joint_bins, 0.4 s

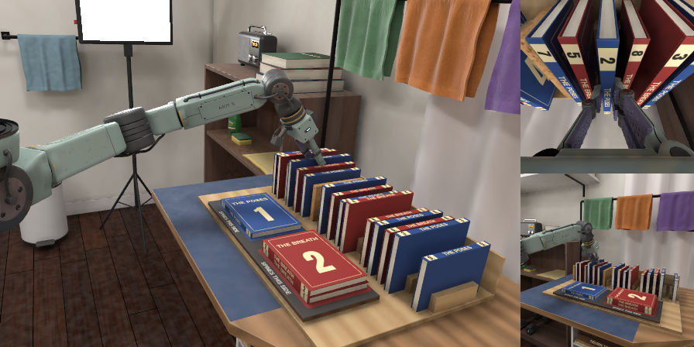R joints -46 91 71 65 -72 -74 -17, 978 171 143, 57 0 -82, 0 100 0, 15. Torso joints 606. Base. Camera 339 -748 526, 42 83 -36, 90 -43 5

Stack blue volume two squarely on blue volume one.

128 143 114 125 121 110 130 15 128 128 128 128
